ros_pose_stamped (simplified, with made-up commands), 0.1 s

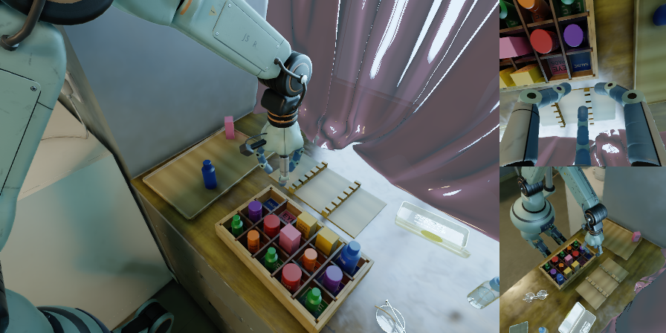R 501 -90 119, 3 -1 -100, 74 68 1, 42, tips 0 -29 147, 25 15 147, -25 15 147. Base. Camera 102 -340 573, 55 48 -68, 64 -77 -3
pose: {position: {x: 0.5008, y: -0.0901, z: 0.1191}, orientation: {x: 0.402, y: 0.915, z: -0.001, w: 0.017}}
gripper: {position: 0.0420}
thumb: {thumb_x: 0.0000, thumb_y: -0.0290, thumb_z: 0.1472}
index: {index_x: 0.0251, index_y: 0.0145, index_z: 0.1467}
middle: {middle_x: -0.0250, middle_y: 0.0148, middle_z: 0.1472}
base: {forward: 0.0000, left: 0.0000, turn_left: 0.000}

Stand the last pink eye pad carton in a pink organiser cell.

pose: {position: {x: 0.5229, y: -0.0438, z: 0.1193}, orientation: {x: 0.327, y: 0.945, z: 0.001, w: 0.017}}
gripper: {position: 0.0418}
thumb: {thumb_x: 0.0000, thumb_y: -0.0291, thumb_z: 0.1471}
index: {index_x: 0.0251, index_y: 0.0147, index_z: 0.1467}
middle: {middle_x: -0.0251, middle_y: 0.0149, middle_z: 0.1471}
base: {forward: -0.0003, left: 0.0000, turn_left: 0.000}
